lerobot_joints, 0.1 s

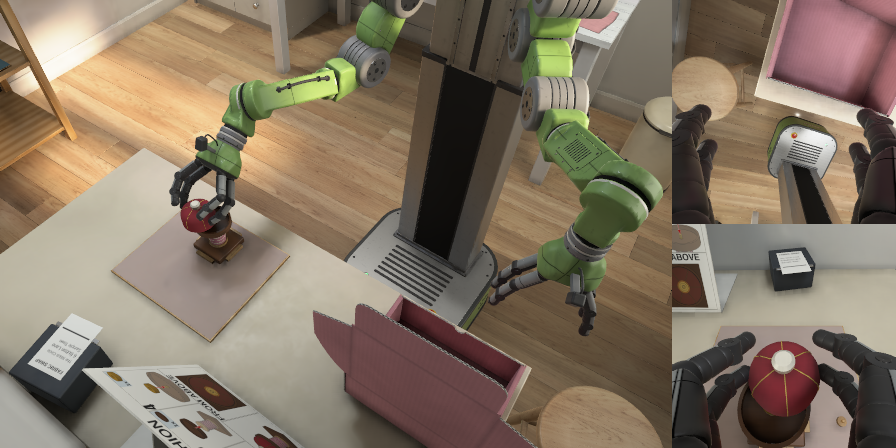R joints 14 -24 41 85 36 -56 80, 607 -261 152, 85 6 -53, 7 -100 0, 51, tips 18 -33 146, 18 34 147, -18 39 147, -18 -39 147. L joints 34 -29 96 45 135 139 -155, 433 399 214, 14 -7 -99, 32 -94 11, 126, tips 18 74 147, 18 -74 147, -18 -74 147, -18 74 147. Torso joints 750. Base. Camera 984 405 974, -49 -39 -78, -61 79 -1
{"right_j1.pos": 14.2, "right_j2.pos": -23.8, "right_j3.pos": 41.2, "right_j4.pos": 85.4, "right_j5.pos": 36.0, "right_j6.pos": -56.0, "right_j7.pos": 80.3, "right_grip.pos": 40, "right_thumb_x.pos": 18.0, "right_thumb_y.pos": -32.8, "right_thumb_z.pos": 146.3, "right_index_x.pos": 18.4, "right_index_y.pos": 33.8, "right_index_z.pos": 146.5, "right_middle_x.pos": -18.4, "right_middle_y.pos": 38.5, "right_middle_z.pos": 146.8, "right_ring_x.pos": -18.4, "right_ring_y.pos": -39.2, "right_ring_z.pos": 146.8, "left_j1.pos": 34.5, "left_j2.pos": -28.6, "left_j3.pos": 96.2, "left_j4.pos": 45.3, "left_j5.pos": 135.1, "left_j6.pos": 138.6, "left_j7.pos": -155.2, "left_grip.pos": 100, "left_thumb_x.pos": 18.4, "left_thumb_y.pos": 74.0, "left_thumb_z.pos": 146.6, "left_index_x.pos": 18.4, "left_index_y.pos": -74.1, "left_index_z.pos": 146.5, "left_middle_x.pos": -18.4, "left_middle_y.pos": -74.1, "left_middle_z.pos": 146.5, "left_ring_x.pos": -18.4, "left_ring_y.pos": 74.1, "left_ring_z.pos": 146.5, "t1.pos": 750.4, "forward.pos": 0.0, "left.pos": 0.0, "turn_left.pos": 0.0}

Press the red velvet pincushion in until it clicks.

{"right_j1.pos": 14.0, "right_j2.pos": -25.0, "right_j3.pos": 41.4, "right_j4.pos": 86.4, "right_j5.pos": 35.8, "right_j6.pos": -55.8, "right_j7.pos": 80.4, "right_grip.pos": 40, "right_thumb_x.pos": 18.1, "right_thumb_y.pos": -33.0, "right_thumb_z.pos": 146.3, "right_index_x.pos": 18.4, "right_index_y.pos": 33.7, "right_index_z.pos": 146.6, "right_middle_x.pos": -18.4, "right_middle_y.pos": 3.0, "right_middle_z.pos": 136.8, "right_ring_x.pos": -18.4, "right_ring_y.pos": -3.3, "right_ring_z.pos": 136.8, "left_j1.pos": 34.5, "left_j2.pos": -28.7, "left_j3.pos": 96.2, "left_j4.pos": 45.4, "left_j5.pos": 135.1, "left_j6.pos": 138.6, "left_j7.pos": -155.2, "left_grip.pos": 100, "left_thumb_x.pos": 18.4, "left_thumb_y.pos": 74.0, "left_thumb_z.pos": 146.6, "left_index_x.pos": 18.4, "left_index_y.pos": -74.1, "left_index_z.pos": 146.5, "left_middle_x.pos": -18.4, "left_middle_y.pos": -74.1, "left_middle_z.pos": 146.5, "left_ring_x.pos": -18.4, "left_ring_y.pos": 74.1, "left_ring_z.pos": 146.5, "t1.pos": 750.4, "forward.pos": 0.0, "left.pos": -0.2, "turn_left.pos": 0.0}
